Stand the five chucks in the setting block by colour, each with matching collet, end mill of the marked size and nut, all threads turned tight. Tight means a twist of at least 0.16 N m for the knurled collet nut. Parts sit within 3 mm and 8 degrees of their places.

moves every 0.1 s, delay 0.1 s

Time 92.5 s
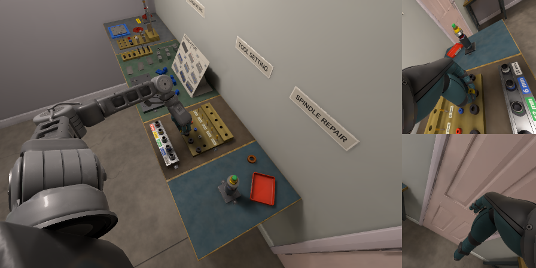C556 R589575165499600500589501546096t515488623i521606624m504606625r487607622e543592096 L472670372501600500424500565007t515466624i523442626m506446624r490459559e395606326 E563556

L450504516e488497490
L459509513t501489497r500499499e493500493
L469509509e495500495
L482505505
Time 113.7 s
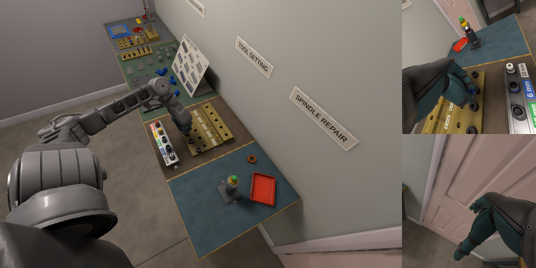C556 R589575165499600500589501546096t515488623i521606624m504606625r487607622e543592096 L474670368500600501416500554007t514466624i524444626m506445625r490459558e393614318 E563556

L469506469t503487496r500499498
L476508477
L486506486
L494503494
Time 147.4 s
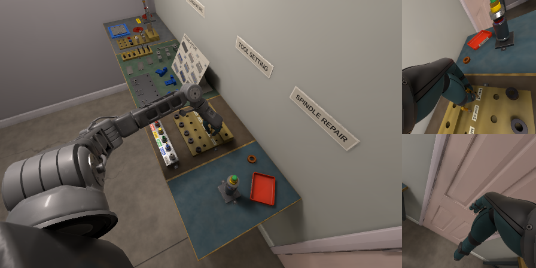C556 R589575165499600500589501546096t515488623i521606624m504606625r487607622e543592096 L510674370500600501409500542000t515465624i516444626m506456569r490459561e421624330 E563556

L447481498
L447480498
L447480498
L447484498
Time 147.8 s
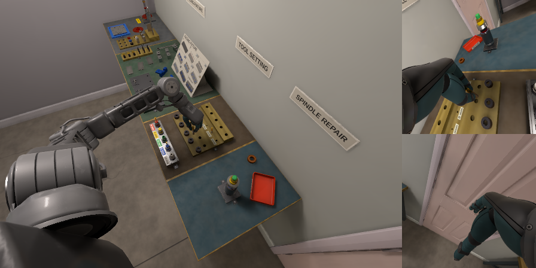C556 R589575165499600500589501546096t515488623i521606624m504606625r487607622e543592096 L486665369501600500409500542000t515465624i516444626m506456569r490458561e401618321 E563556

L446490498
L447498497
L451505498
L460508499
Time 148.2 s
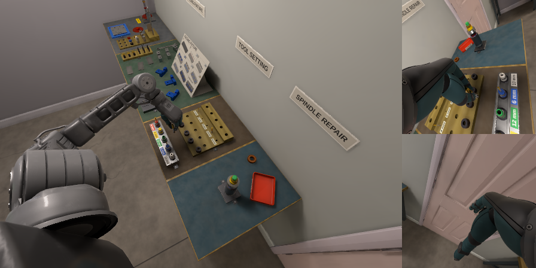C556 R589575165499600500589501546096t515488623i521606624m504606625r487607622e543592096 L467662368501600500409501542000t515465624i516444626m506456569r490458561e393618313 E563556

L470508499
L481505499
hold
L498500500
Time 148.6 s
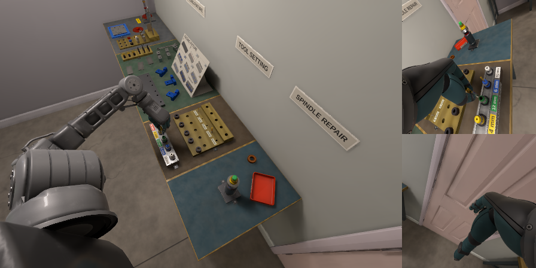C556 R589575165499600500589501546096t515488623i521606624m504606625r487607622e543592096 L456665367501600500409500542000t515465624i516444626m506456569r490458561e389618306 E563556

hold
hold
L500501500
L500503500t501495499
L501505500
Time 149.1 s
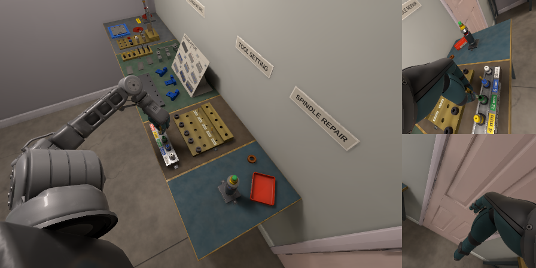C556 R589575165499600500589501546096t515488623i521606624m504606625r487607622e543592096 L456666367500600500409500542000t515465624i516444626m506456569r490458561e389618306 E563556

L501505499
L501505499
L500505499
L501505500
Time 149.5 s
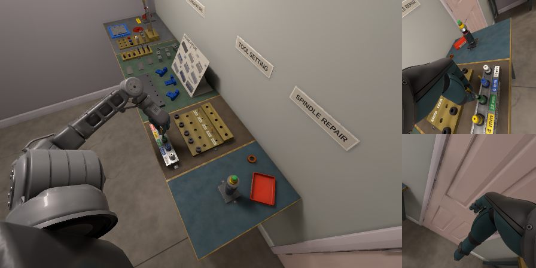C556 R589575165499600500589501546096t515488623i521606624m504606625r487607622e543592096 L456667367500600500409500542000t515465625i516444626m506456569r490458561e389618306 E563556

L500505500
L500506500
L500506500
L500506500
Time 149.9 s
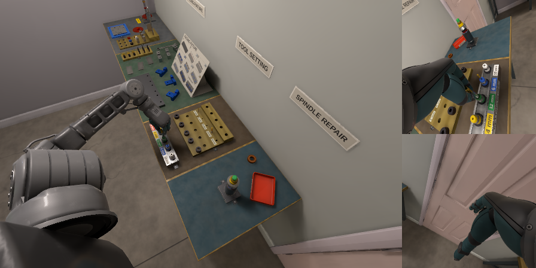C556 R589575165499600500589501546096t515488623i521606624m504606625r487607622e543592096 L456670367500600500409500542000t515465625i516444626m506456569r490458561e389619305 E563556

L500506500
L500506500
L500506500
L500506500
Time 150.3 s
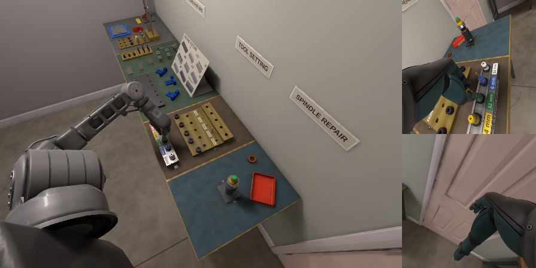C556 R589575165499600500589501546096t515488623i521606624m504606625r487607622e543592096 L456673367500600500409500542000t515465625i516444626m506456569r490458561e390620305 E563556

L500506499
L501505500
L500505500
L500504500
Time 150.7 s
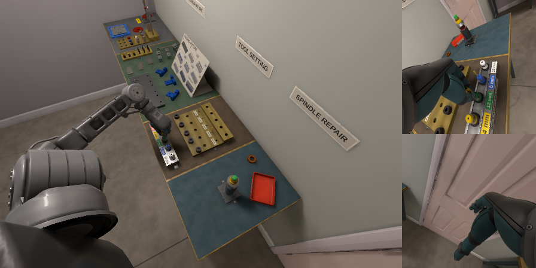C556 R589575165499600500589501546096t515488623i521606624m504606625r487607622e543592096 L456675367500600500409500542000t515465625i516444626m506456569r490458561e390620305 E563556

L500504500
L500504500
hold
L500500500
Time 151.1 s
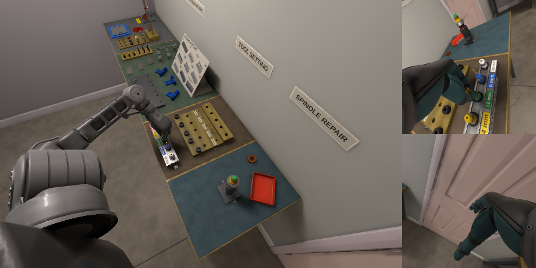C556 R589575165499600500589501546096t515488623i521606624m504606625r487607622e543592096 L456676367500600500409500542000t515465624i516444626m506456569r490458561e390621305 E563556

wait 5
L500500500500499500500i500503499
L500500500500498500500t500498500i500501500
L499499499t500501500i500499500
L499497499t500503500i500497500
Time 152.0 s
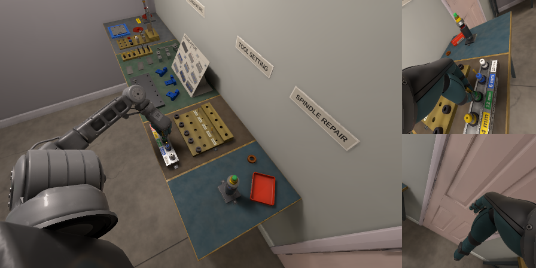C556 R589575165499600500589501546096t515488623i521606624m504606625r487607622e543592096 L456676367500600500409500541000t515465625i516443626m506456569r490458561e390621304 E563556

L500491500t500505500i500496500
L501483501t500501500i500498500m500500501r500500501
L506473502t500504500i499493500m500500502r500501503
L513469503m500501503r500501504
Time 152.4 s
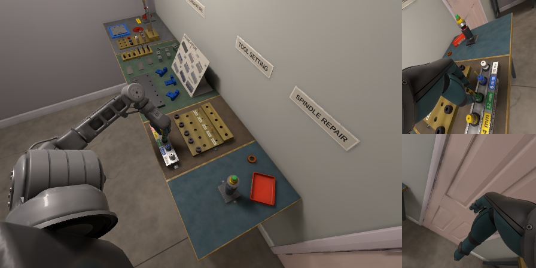C556 R589575165499600500589501546096t515488623i521606624m504606625r487607622e543592096 L456671367500600500409500541005t515468625i516441626m506456569r490459561e389620305 E563556

L529478507i499495500m500501503
L543493511m500500502r500500502
L552505513500501500500m500500502
L552510513m500499502r500500501
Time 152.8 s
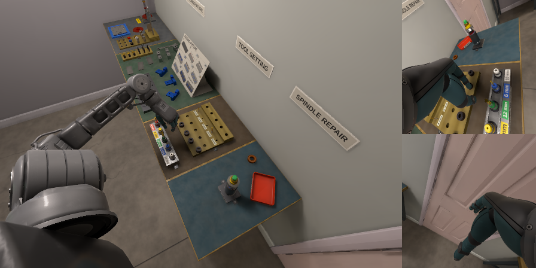C556 R589575165499600500589501546096t515488623i521606624m504606625r487607622e543592096 L467664369500600500409500541010t515471625i515435626m506457572r490459565e393619312 E563556

L551512513
L551513513
L552513513
L551513513500501500500
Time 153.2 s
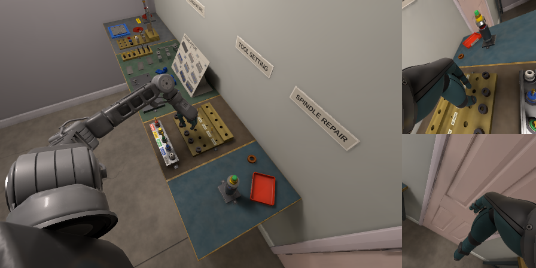C556 R589575165499600500589501546096t515488623i521606624m504606625r487607622e543592096 L490669376500600500409500542011t515471625i515435626m506456574r490459566e410620327 E563556

L547512512
L542511511
L533509508
L524506505
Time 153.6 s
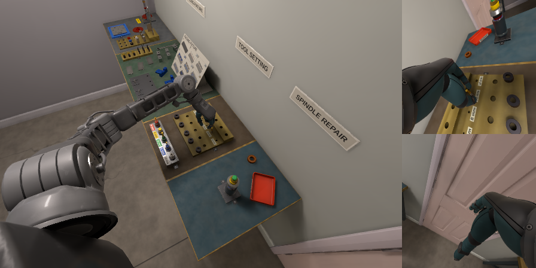C556 R589575165499600500589501546096t515488623i521606624m504606625r487607622e543592096 L506674380499600500409499543011t515471625i515435626m506456574r490459566e422621333 E563556

L512503503
hold
hold
hold
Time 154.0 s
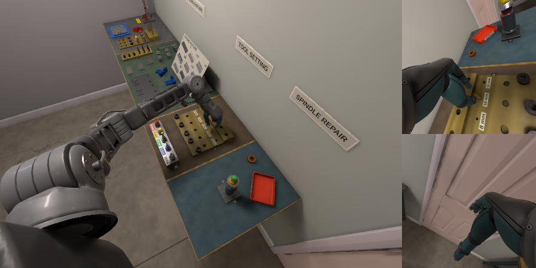C556 R589575165499600500589501546096t515488623i521606624m504606625r487607622e543592096 L513675382499600500409500542011t515471625i515435626m506456574r490459566e428621334 E563556

hold
L501511500
L501521500
L501526500
L500521501t500494500i500507500
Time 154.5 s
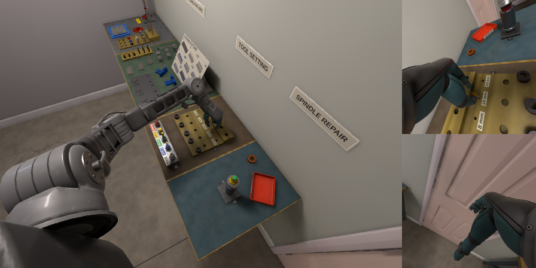C556 R589575165499600500589501546096t515488623i521606624m504606625r487607622e543592096 L513681382500600500409500543011t515471625i515435626m506456574r490459566e430623333 E563556

L500513500
L500506499t500494500i501508500
Lt500494500i501508500
Lt500495500i501507500
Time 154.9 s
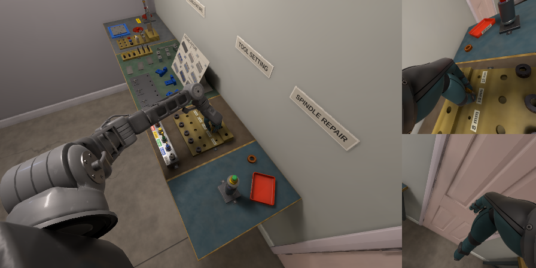C556 R589575165499600500589501546096t515488623i521606624m504606625r487607622e543592096 L513686382500600500409500542001t515465625i516442626m506456574r490459566e431624333 E563556

Lt500494500
Lt500496498i501507497m500500499
Lt501494498m500500497r500500498
Li501505498r500500497
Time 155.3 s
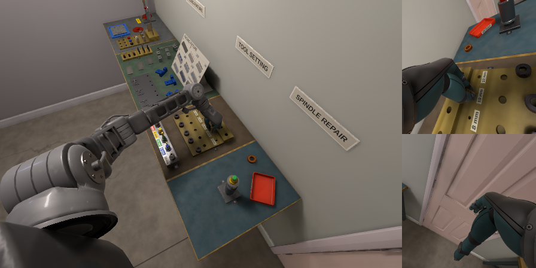C556 R589575165499600500589501546096t515488623i521606624m504606625r487607622e543592096 L513685382500600500409500542000t515464626i516446626m506456574r490459566e431624333 E563556

Lt501494498m500500497
Lm500500497r500500497
hold
L499496501
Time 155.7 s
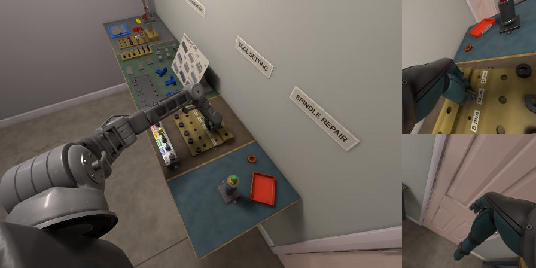C556 R589575165499600500589501546096t515488623i521606624m504606625r487607622e543592096 L513685382500600500409500542000t515465625i517447626m506456570r490459562e431624333 E563556

L499489500
L494479497
L487473491
L477472482
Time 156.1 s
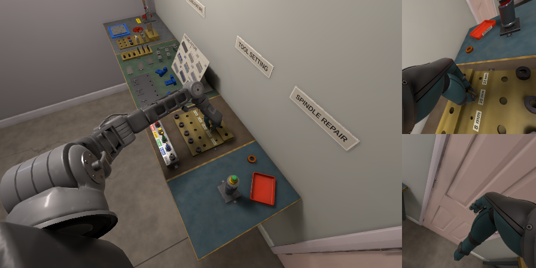C556 R589575165499600500589501546096t515488623i521606624m504606625r487607622e543592096 L512681381500600500409500542000t515466625i517448626m506456569r490459561e429623333 E563556

L469475474
L463478469
L461480469
L461480469
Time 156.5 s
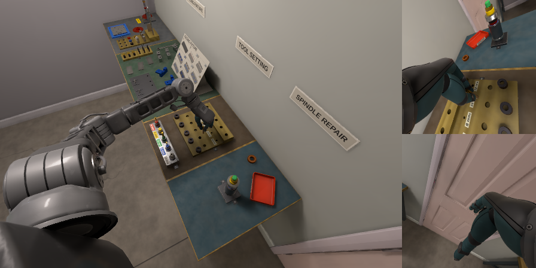C556 R589575165499600500589501546096t515488623i521606624m504606625r487607622e543592096 L499670370500600501409500542000t515466625i517448626m506456569r490459561e408619326 E563556

L461481468
L461484467t502492498i500502499m500500499r500499499
L460490467
L461498469
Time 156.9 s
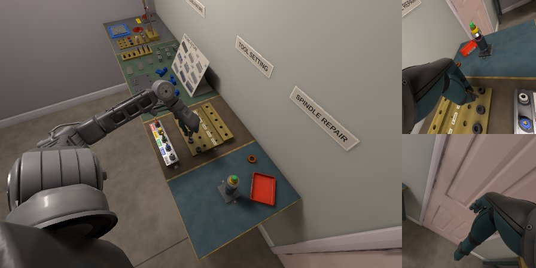C556 R589575165499600500589501546096t515488623i521606624m504606625r487607622e543592096 L484662357500600500409500542000t515466625i517448626m506456568r490459561e393619312 E563556

L464505471
L471508476
L478507482
L486505489
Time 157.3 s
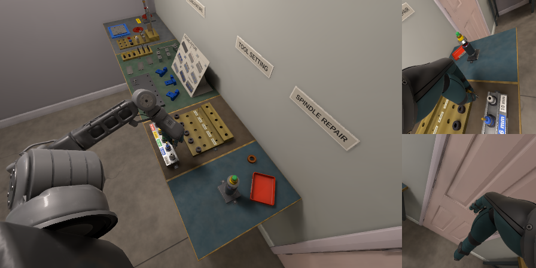C556 R589575165499600500589501546096t515488623i521606624m504606625r487607622e543592096 L470664346500600500409500542000t515466625i517448626m506456568r490458560e385619297 E563556

hold
hold
hold
hold
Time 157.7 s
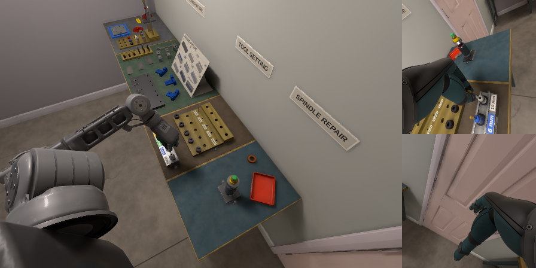C556 R589575165499600500589501546096t515488623i521606624m504606625r487607622e543592096 L468665344500600500409500542000t515466625i517448626m506456568r490458560e384619295 E563556

hold
L501502500
L501505500
L502506499
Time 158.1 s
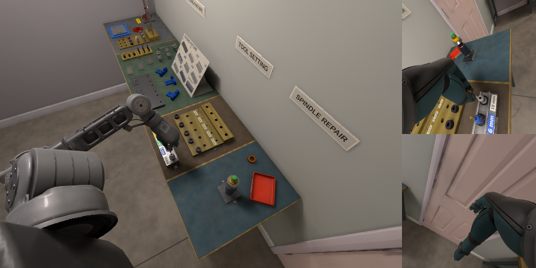C556 R589575165499600500589501546096t515488623i521606624m504606625r487607622e543592096 L468666344500600500409500542000t515466625i517448626m506456568r490458560e385619296 E563556

L502506499
L501506499
L500506500
L500506500
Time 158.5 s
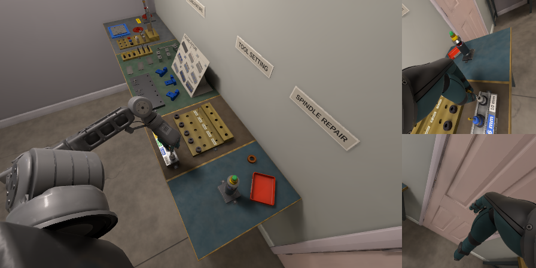C556 R589575165499600500589501546096t515488623i521606624m504606625r487607622e543592096 L468668344500600500409500542000t515466625i517448626m506456568r490458560e385619295 E563556

L500506501
L500506500
L500506500
L500506500
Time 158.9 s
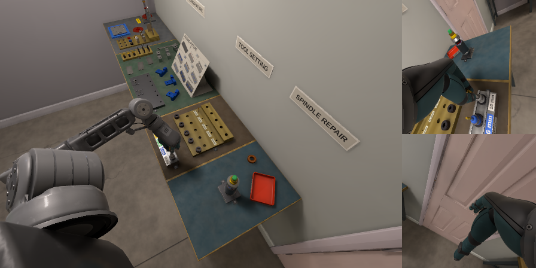C556 R589575165499600500589501546096t515488623i521606624m504606625r487607622e543592096 L468671344500600500409500542000t515466625i517448626m506456568r490458560e385620295 E563556

L500506500
L500506500
L501506500
L501506500
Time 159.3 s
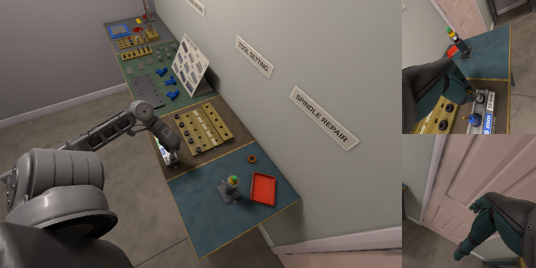C556 R589575165499600500589501546096t515488623i521606624m504606625r487607622e543592096 L468673344500600500409500542000t515466625i517448626m506456568r490458560e386620295 E563556

L500505500
L500505500
L500504500
L500504500
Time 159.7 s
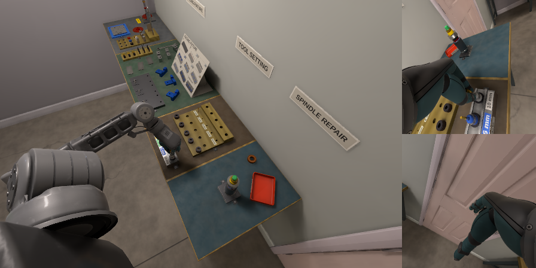C556 R589575165499600500589501546096t515488623i521606624m504606625r487607622e543592096 L469675344500600500409500543000t516466625i517448626m506456568r490458560e386621295 E563556

L500502500
hold
L500500500
hold
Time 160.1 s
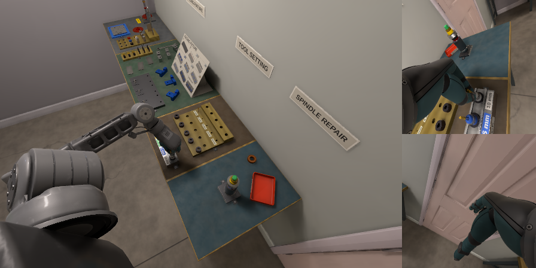C556 R589575165499600500589501546096t515488623i521606624m504606625r487607622e543592096 L469676344500600500409500542000t516466625i517448626m506456568r490458560e386621295 E563556

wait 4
L500500500500499500500t500495499i500501500
L500500500500498500500t500499500i500500501
Lt500502500i500498501
L500497500t500504500i499497501
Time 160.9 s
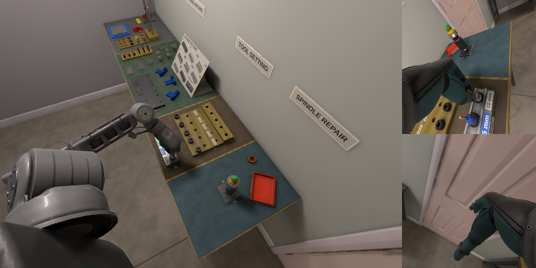C556 R589575165499600500589501546096t515488623i521606624m504606625r487607622e543592096 L469676344500600500409500541000t515467625i516447626m506456568r490458560e386621294 E563556

L500490500t500509499i498488500m500500501r500500501
L500481501t500501500i499495500m500500503r500501503
L504473508500499500500t500501499i499493499m500500504r500501504
L508471519500497500500t500496499i500497499m500500502r500501504
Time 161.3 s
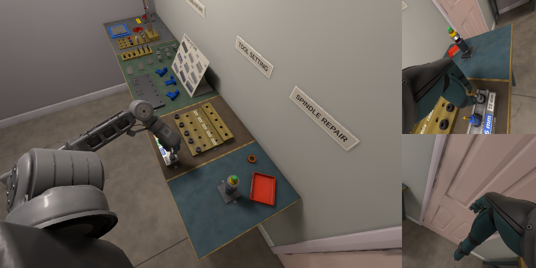C556 R589575165499600500589501546096t515488623i521606624m504606625r487607622e543592096 L469669345500600500408500540009t515471625i515440626m506456571r490459563e386620296 E563556

L514482535500495500500m500500502
L518497547500493500500i500499500m500500502r500500502
L520507553500492500500t500499500
L521510554500492499500m500500502
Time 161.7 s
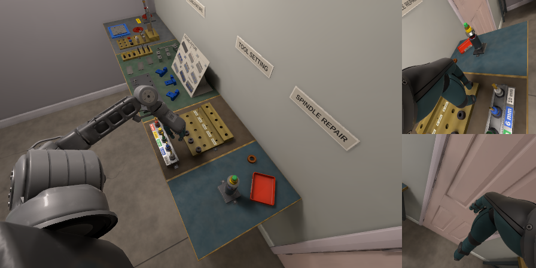C556 R589575165499600500589501546096t515488623i521606624m504606625r487607622e543592096 L474665359500600500406500534008t515469624i515437626m506456573r490460566e390620305 E563556

L521511553501492499500
L521511553501491500500
L520511553501491500500
L520511553501491500500
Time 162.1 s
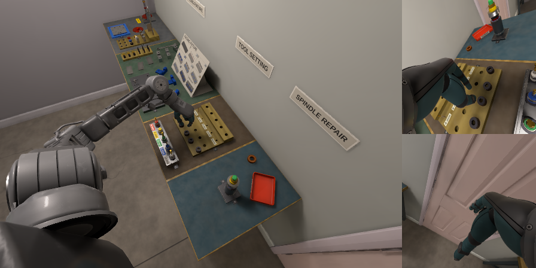C556 R589575165499600500589501546096t515488623i521606624m504606625r487607622e543592096 L482670381500600499403500522007t515469624i515437626m506456574r490460566e401620320 E563556

L521511553501492500500
L521511552500492500500
L520510550500493500500
L518509545501493500500
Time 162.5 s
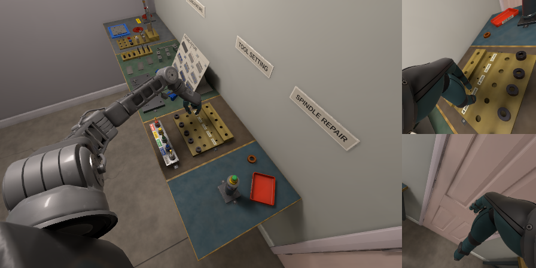C556 R589575165499600500589501546096t515488623i521606624m504606625r487607622e543592096 L491675405500600499401500510007t515469624i515437626m506456575r490460566e422617335 E563556

L514508535501495500500
L510506524501497500500
L506504512
hold
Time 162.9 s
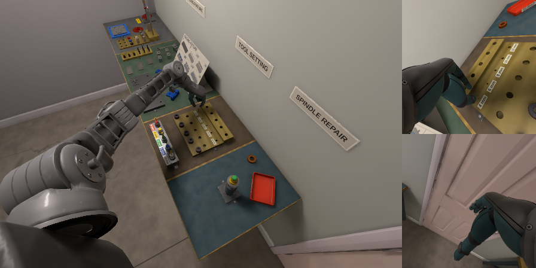C556 R589575165499600500589501546096t515488623i521606624m504606625r487607622e543592096 L495677416500600500400500505007t515469624i515437626m506456575r490460566e433615340 E563556

L500501500
hold
hold
L500509501
L499518501
